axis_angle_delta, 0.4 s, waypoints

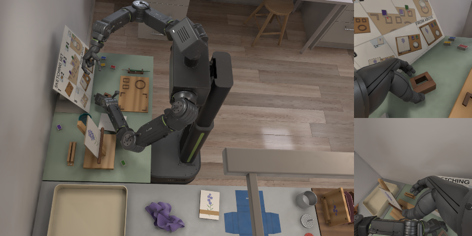R 496 -31 401, -35 78 -51, 94 25 -25, 45, tips 12 10 105, 20 68 105, 5 68 106, -8 34 55, -18 33 50. L 473 -87 34, -18 -42 -89, -92 40 0, 54, tips 13 -6 105, 20 -72 105, 5 -73 105, -9 -34 55, -18 -33 50. Base. Camera 286 855 1712, -13 -44 -89, -99 1 14

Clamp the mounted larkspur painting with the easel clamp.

right position: 0.0 0.0 0.0; gripper: 4.5; thumb: 0.0 0.0 0.0; index: 0.0 0.0 0.0; little: 0.1 0.0 0.0
left position: -0.2 -0.5 -1.4; rotation: 0.14 -0.91 0.38 0.2; thumb: 0.0 0.0 0.0; index: 0.0 0.0 0.0; middle: 0.0 0.0 0.0; ring: 0.0 0.0 0.0; little: 0.0 0.0 0.0
